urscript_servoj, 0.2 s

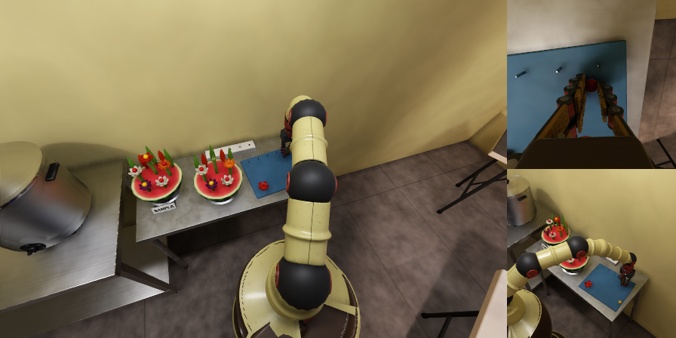R joints 43 54 23 57 0 46 -24, 573 -506 37, 0 0 -100, -34 -94 0, 18. Torso joints 299. Camera 38 140 983, 47 -36 -81, -60 -80 0
servoj([0.7526, 0.9380, 0.3977, 0.9960, 0.0037, 0.8021, -0.4135])
rq_move(220)
set_torso([0.299])

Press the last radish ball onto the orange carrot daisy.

servoj([0.7514, 0.9360, 0.3968, 0.9964, 0.0037, 0.8045, -0.4122])
rq_move(254)
